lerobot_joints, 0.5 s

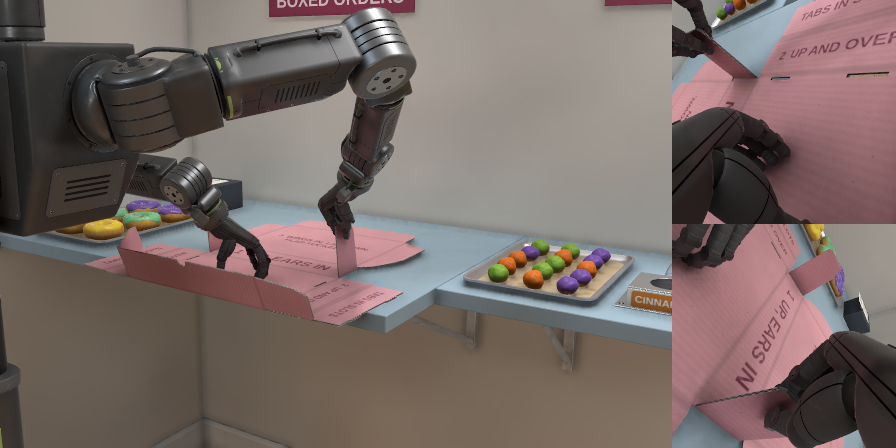R joints 109 37 -139 89 -28 20 92, 586 -157 933, 34 -4 -94, 11 99 0, 0, tips 12 32 104, 18 40 105, 1 42 105, -11 44 102, -23 39 92. L joints 63 23 -92 113 33 -70 61, 424 -45 866, -3 3 -100, -82 57 4, 59, tips 13 -3 105, 18 -74 105, 3 -75 105, -10 -76 102, -23 -78 91. Torso joints 743. Base. Camera -575 -910 1262, 81 54 -22, 55 -83 0
{"right_j1.pos": 108.6, "right_j2.pos": 37.0, "right_j3.pos": -138.7, "right_j4.pos": 88.6, "right_j5.pos": -28.3, "right_j6.pos": 19.8, "right_j7.pos": 92.3, "right_grip.pos": 0, "right_thumb_x.pos": 11.6, "right_thumb_y.pos": 31.5, "right_thumb_z.pos": 103.8, "right_index_x.pos": 17.9, "right_index_y.pos": 40.3, "right_index_z.pos": 104.9, "right_middle_x.pos": 1.2, "right_middle_y.pos": 42.4, "right_middle_z.pos": 104.7, "right_ring_x.pos": -10.8, "right_ring_y.pos": 43.6, "right_ring_z.pos": 102.5, "right_little_x.pos": -23.4, "right_little_y.pos": 39.4, "right_little_z.pos": 92.0, "left_j1.pos": 63.4, "left_j2.pos": 23.4, "left_j3.pos": -91.9, "left_j4.pos": 112.6, "left_j5.pos": 32.7, "left_j6.pos": -69.6, "left_j7.pos": 61.0, "left_grip.pos": 73, "left_thumb_x.pos": 12.7, "left_thumb_y.pos": -2.7, "left_thumb_z.pos": 104.7, "left_index_x.pos": 18.0, "left_index_y.pos": -73.6, "left_index_z.pos": 105.4, "left_middle_x.pos": 3.3, "left_middle_y.pos": -75.3, "left_middle_z.pos": 105.0, "left_ring_x.pos": -10.5, "left_ring_y.pos": -76.0, "left_ring_z.pos": 102.2, "left_little_x.pos": -22.8, "left_little_y.pos": -77.6, "left_little_z.pos": 90.8, "t1.pos": 742.8, "forward.pos": 0.0, "left.pos": 0.0, "turn_left.pos": 0.0}

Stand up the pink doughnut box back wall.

{"right_j1.pos": 116.6, "right_j2.pos": 37.9, "right_j3.pos": -147.5, "right_j4.pos": 103.6, "right_j5.pos": -35.8, "right_j6.pos": 9.4, "right_j7.pos": 106.4, "right_grip.pos": 0, "right_thumb_x.pos": 18.4, "right_thumb_y.pos": 65.8, "right_thumb_z.pos": 82.6, "right_index_x.pos": 15.1, "right_index_y.pos": 21.3, "right_index_z.pos": 94.0, "right_middle_x.pos": 4.1, "right_middle_y.pos": 33.6, "right_middle_z.pos": 99.4, "right_ring_x.pos": -9.6, "right_ring_y.pos": 37.1, "right_ring_z.pos": 99.6, "right_little_x.pos": -23.3, "right_little_y.pos": 39.3, "right_little_z.pos": 92.0, "left_j1.pos": 63.2, "left_j2.pos": 22.9, "left_j3.pos": -92.2, "left_j4.pos": 111.0, "left_j5.pos": 34.2, "left_j6.pos": -69.4, "left_j7.pos": 60.2, "left_grip.pos": 84, "left_thumb_x.pos": 12.7, "left_thumb_y.pos": -3.0, "left_thumb_z.pos": 104.3, "left_index_x.pos": 17.5, "left_index_y.pos": -78.1, "left_index_z.pos": 105.4, "left_middle_x.pos": 2.3, "left_middle_y.pos": -88.2, "left_middle_z.pos": 106.0, "left_ring_x.pos": -10.4, "left_ring_y.pos": -76.2, "left_ring_z.pos": 102.2, "left_little_x.pos": -22.7, "left_little_y.pos": -77.7, "left_little_z.pos": 90.8, "t1.pos": 741.1, "forward.pos": 0.0, "left.pos": 0.1, "turn_left.pos": 0.0}
